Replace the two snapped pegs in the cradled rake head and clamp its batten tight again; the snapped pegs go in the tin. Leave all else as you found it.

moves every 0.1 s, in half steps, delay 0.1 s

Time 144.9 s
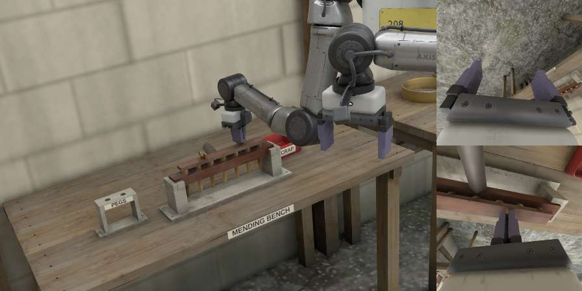C522 R497667662500600501572500570003e542634595 L546598474500600500418500557094e626559456

R498502500500628500500
R498502500500628500500
R498502500500626502500e423450469
R498502500500622502500e432452477
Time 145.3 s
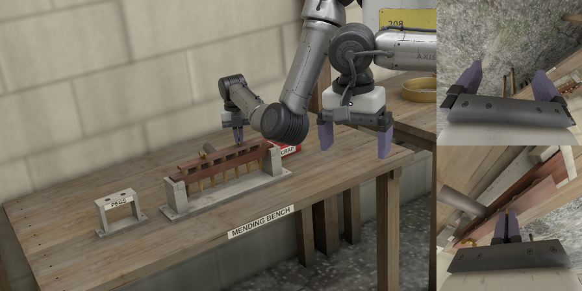C522 R497667662501600500599499487003e525625586 L546598474500600500418500557094e626559456

R498502500500622502500
R498502500500624500500
R500502500500626500500
R500502500500626502510e429434500
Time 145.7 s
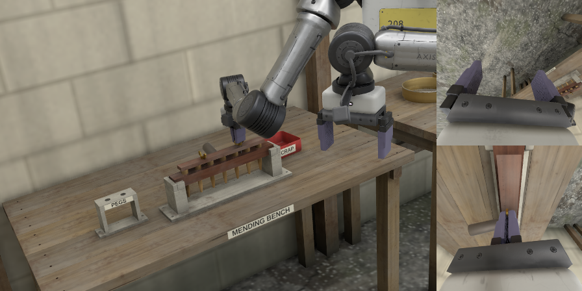C522 R497667662500600500554500416003e510614582 L546598474500600500418500557094e626559456

R500502500500628502507
R500502500500628500500e437432513
R500502498498596500500
R500500498500546502500
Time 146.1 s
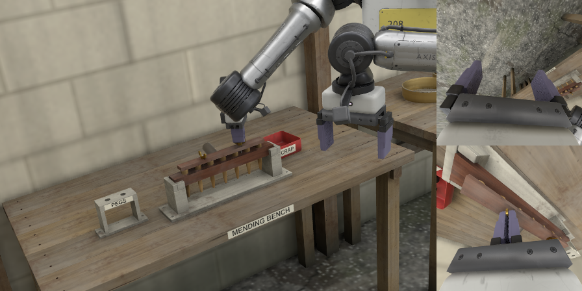C522 R497667662501600500467500406009e496601583 L546598474500600500418500557094e626559456

hold
R500500498500500500497
hold
R498500500500500500505
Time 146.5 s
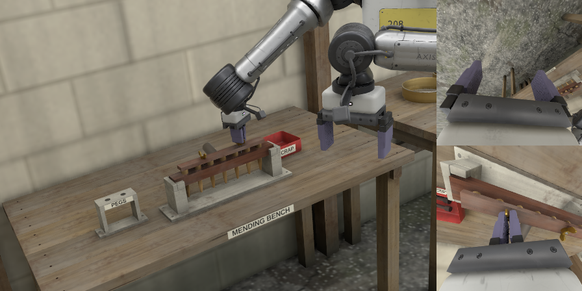C522 R497667662500600500449500414005e493597584 L546598474500600500418500557094e626559456

hold
hold
hold
R500498500500496500510
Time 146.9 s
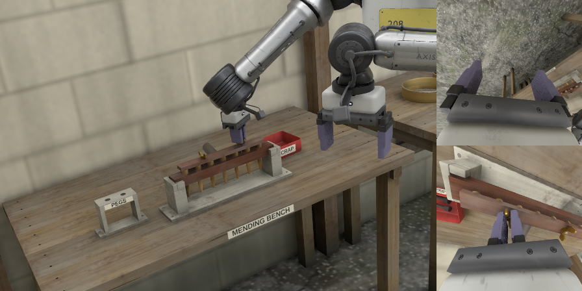C522 R497667662500600500449500414010e493597584 L546598474500600500418500557094e626559456

R502486500500472500500
R502476500500444500500
R500482500500412500500
R500494500500388500500e555562490
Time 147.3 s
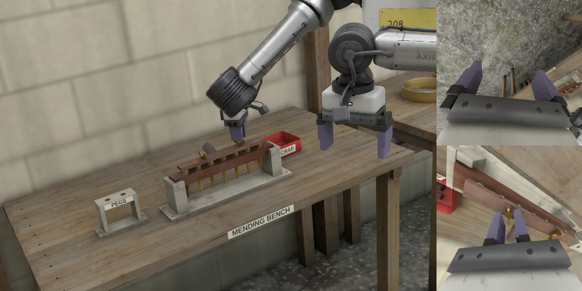C522 R497664662500600500474500404020e495599583 L546598474500600500418500557094e626559456

R502500500500378500500
R502500500500376500500
R500500500500376500500e574566510
R500502500500376500500
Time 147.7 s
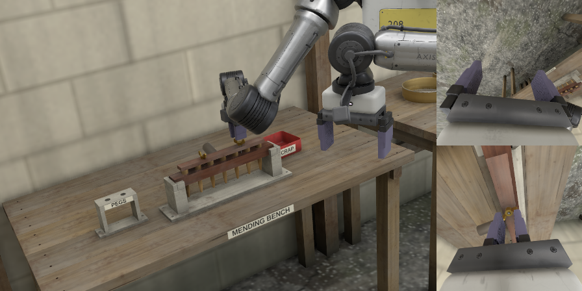C522 R497663662500600500556500417020e507612581 L546598474500600500418500557094e626559456

R502502500500376500500
R500500500498376500500
R500500502498376500500
R500502502500376500500
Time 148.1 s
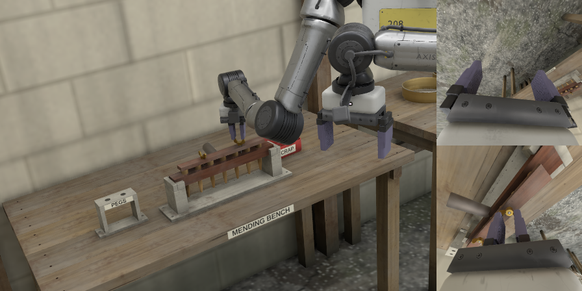C522 R497663662500600500600500492020e523625585 L546598474500600500418500557094e626559456

R500502500500376502500
R500500500498376502500
R500500500498376500500
R500500502500376500500
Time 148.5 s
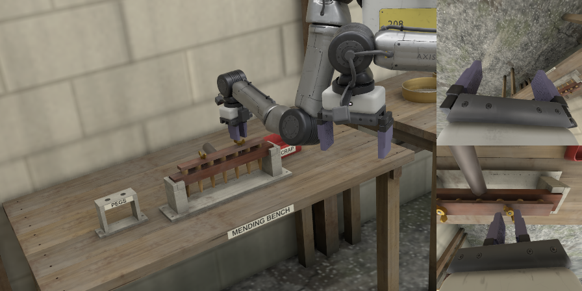C522 R497664662500600500569500572020e540634595 L546598474500600500418500557094e626559456

R500500500500376502500
R500500500500376502500
R500500502500376500500
R500498502500376500500
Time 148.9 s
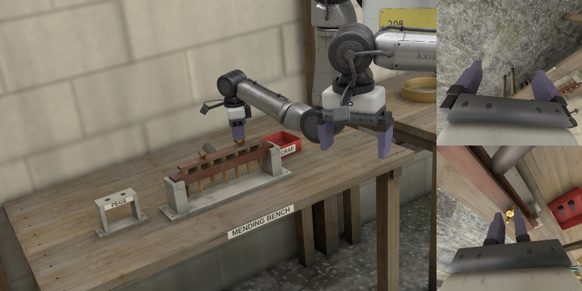C522 R497664662500600501487500599020e556638610 L546598474500600500418500557094e626559456

R500498502498376500500e554492583
R498500500498376502500
R496500501498376502500
R500498502500376500500e541474589
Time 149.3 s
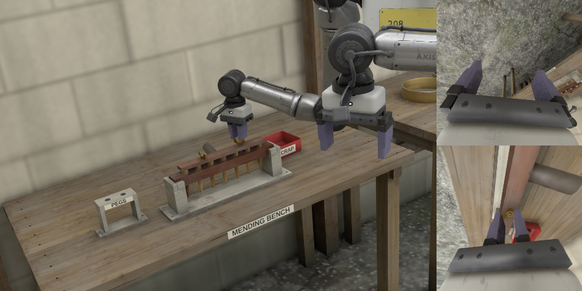C522 R497664662500600500415500552020e568636627 L546598474500600500418500557094e626559456

R498498502500376500500
R496498501498376502500e529462587
R498500500498376502500
R500500500498380500500e518454582
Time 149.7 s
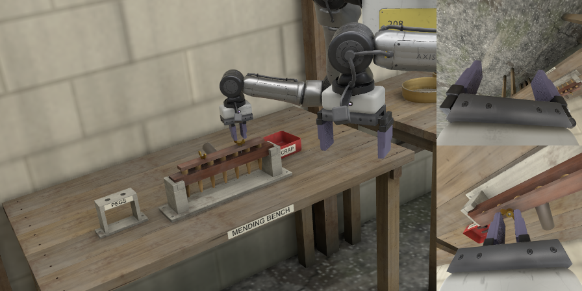C522 R497664662500600500406500467020e576630646 L546598474500600500418500557094e626559456

R500508500498398500500
R498516500498422500480
R500516500500456502500
R500510502
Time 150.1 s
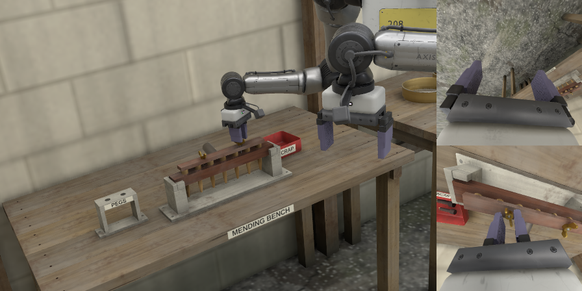C522 R497666662501600500447500415020e578621661 L546598474500600500418500557094e626559456

R500504500
hold
hold
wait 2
R498500500500550500500e497526462
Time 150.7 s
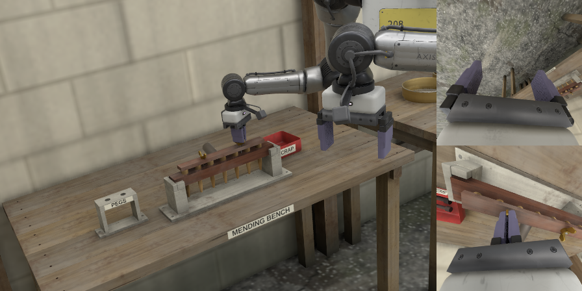C522 R497667662500600500449500414003e579620662 L546598474500600500418500557094e626559456

R498500500500600500500
R498500500500624500500e487554409
R498500500500626500500
R498500500500628500500e472544405
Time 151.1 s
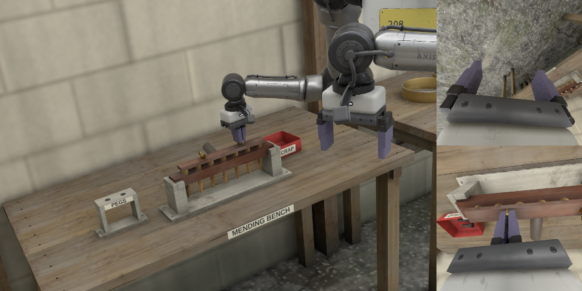C522 R497667662500600500411500454003e577627650 L546598474500600500418500557094e626559456

R498500500500628500500
R498500500500628500500e460532405
R498500500500626500500
R500500500500626500500
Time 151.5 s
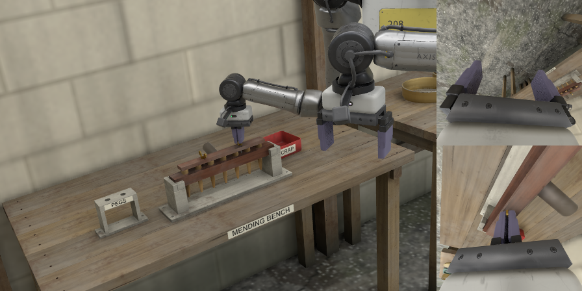C522 R497667662500600500409500541003e571635632 L546598474500600500418500557094e626559456

R500500500500628500500e443512409
R500500500500628500500
R500500498500628500500
R498500498500626500500
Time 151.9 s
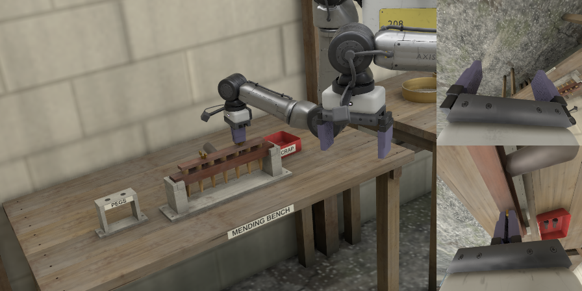C522 R497667663500600500475500597003e560638614 L546598474500600500418500557094e626559456

R498500498500628500500e422486420
R498500498500628500500
R498500498498628500500
R498500498498626500500
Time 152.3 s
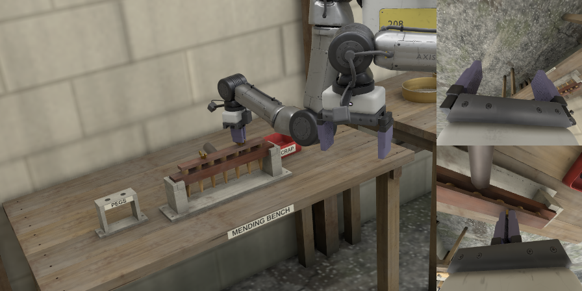C522 R497667663500600501560499580003e545636598 L546598474500600500418500557094e626559456

R498500498500626500500
R498500498500628500500
R498500498500628500500
R498500498500628500500
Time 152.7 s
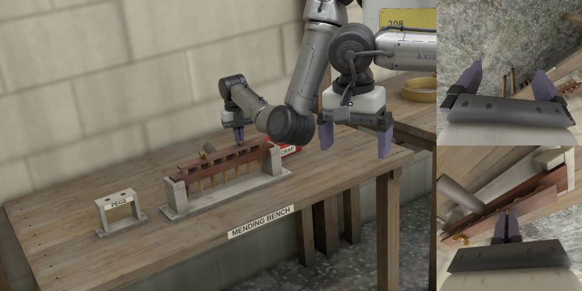C522 R497667663500600500600500503003e529628588 L546598474500600500418500557094e626559456

R496500499500626500500
R496500499500626502500
R496500499500628502500
R496500499500628500500
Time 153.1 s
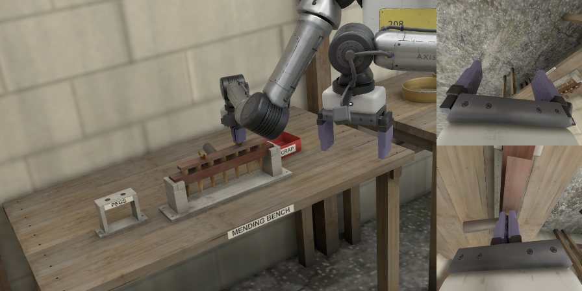C522 R497667663500600500565500424003e512616582 L546598474500600500418500557094e626559456

R496500499500628500500
R496500499500626502500
R496500499500626502510e440432517
R496500501498628502507
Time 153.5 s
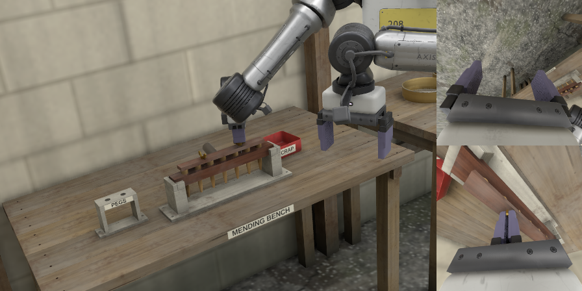C522 R497667662501600500481501402003e497602583 L546598474500600500418500557094e626559456

R496500501500620502500
R496500501500578500500
R498500500500532500500
R500500500
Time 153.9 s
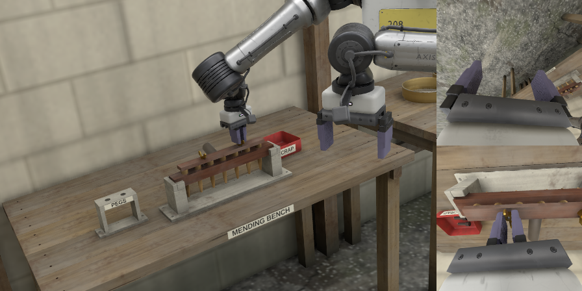C522 R497667662500600500418500443014e487589587 L546598474500600500418500557094e626559456

hold
hold
hold
R500486498500472500510e512514488
R500476498500440500500e521526479
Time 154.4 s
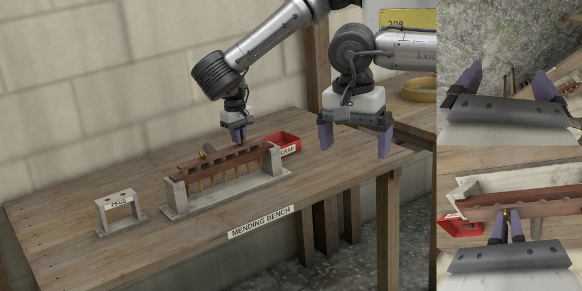C522 R497667662500600500417500445011e487589588 L546598474500600500418500557094e626559456

R500482500500410500500e535546477
R500494502500390500500
R502500502500378500500
R502500498500374500500
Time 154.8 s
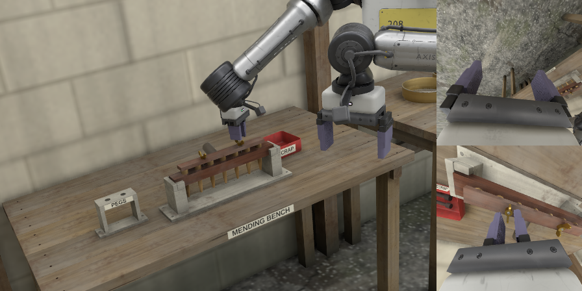C522 R497664662500600500460500408021e493597583 L546598474500600500418500557094e626559456

R500500498500374500500e566570493
R500500500500376500500
R502502502500376500500
R500502500498376500500
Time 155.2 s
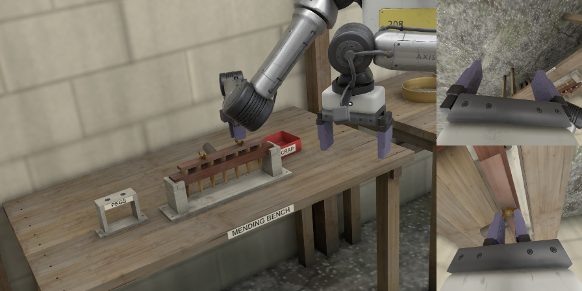C522 R497664662500600501547500412021e507611581 L546598474500600500418500557094e626559456

R500502500498376500500e580564521
R500500500500376500500
R502500500500376502500
R500500500498376502500
